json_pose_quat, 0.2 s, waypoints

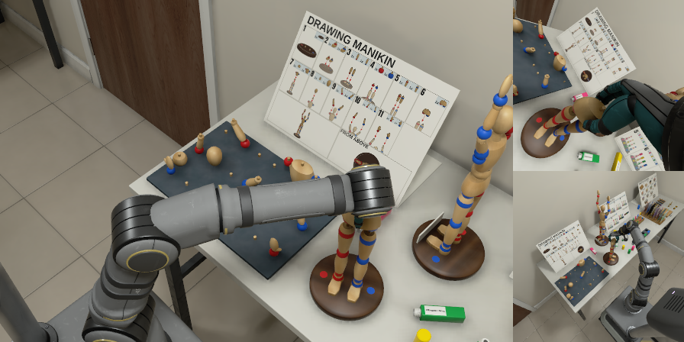R 466 -180 1060, 0 0 -100, 92 39 0, 33, tips 13 16 105, 19 62 105, 5 62 105. Base. Camera -96 -493 1885, 46 47 -76, 71 -70 -1
{"arm": {"position": [0.466, -0.180, 1.060], "rotation": [0.002, -0.550, -0.835, -0.001], "gripper": 0.033, "thumb": [0.013, 0.016, 0.105], "index": [0.019, 0.062, 0.105], "middle": [0.005, 0.062, 0.105]}, "base": [0.000, 0.000, 0.000]}

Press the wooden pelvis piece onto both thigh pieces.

{"arm": {"position": [0.466, -0.179, 1.058], "rotation": [0.001, -0.551, -0.835, 0.000], "gripper": 0.018, "thumb": [0.015, 0.043, 0.097], "index": [0.018, 0.048, 0.102], "middle": [0.005, 0.048, 0.101]}}
